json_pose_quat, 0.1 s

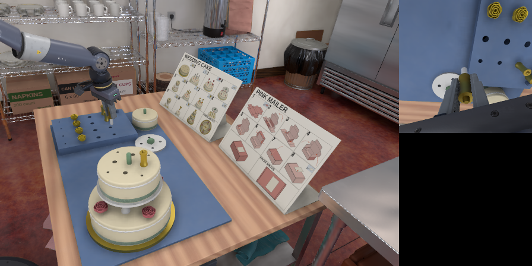R 620 170 938, 16 8 -98, -42 91 0, 20. Base. Camera 410 -829 1502, 44 72 -53, 88 -47 9
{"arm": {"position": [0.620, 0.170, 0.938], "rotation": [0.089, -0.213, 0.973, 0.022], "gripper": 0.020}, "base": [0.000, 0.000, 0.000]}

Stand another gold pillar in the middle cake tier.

{"arm": {"position": [0.613, 0.122, 0.959], "rotation": [0.090, -0.210, 0.973, 0.017], "gripper": 0.000}}
